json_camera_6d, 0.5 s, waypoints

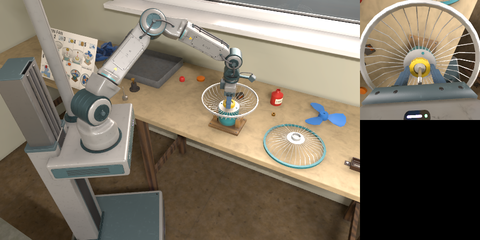R 224 -83 1354, 3 74 67, -21 66 -72, 53. Base. Camera 1753, -5 -75 -66
{"arm": {"position": [0.224, -0.083, 1.354], "rotation": [0.977, 0.119, -0.176, -0.210, 0.661, -0.720], "gripper": 0.053}, "base": [0.000, 0.000, 0.000]}

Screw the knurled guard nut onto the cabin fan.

{"arm": {"position": [0.227, -0.082, 1.354], "rotation": [0.285, 0.625, -0.727, -0.958, 0.217, -0.189], "gripper": 0.043}, "base": [0.000, 0.000, 0.000]}
